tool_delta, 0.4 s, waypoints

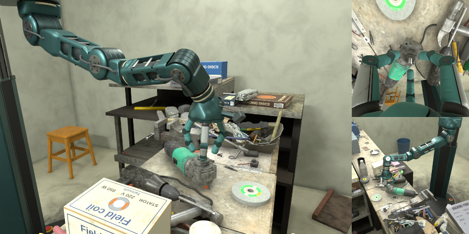R 71 258 586, -5 100 5, -92 -3 -38, 51, tips 0 -36 153, 27 15 151, -30 17 152. Camera 368, -1 26 97, 100 2 0

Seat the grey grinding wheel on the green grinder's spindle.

R520476417504503529556t500472500i528517501m474515501
